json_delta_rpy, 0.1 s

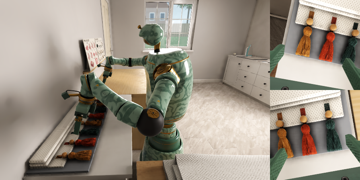R 507 -265 959, 36 1 -93, 3 -100 0, 110. L 503 361 975, 33 -1 -94, -1 -100 0, 109. Base. Camera 272 896 1350, -4 -93 -37, -100 4 -1

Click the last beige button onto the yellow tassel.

{"right": {"position": {"x": -3.7, "y": -12.5, "z": 4.3}, "rotation": {"roll": -0.1, "pitch": 0.5, "yaw": -0.5}}}
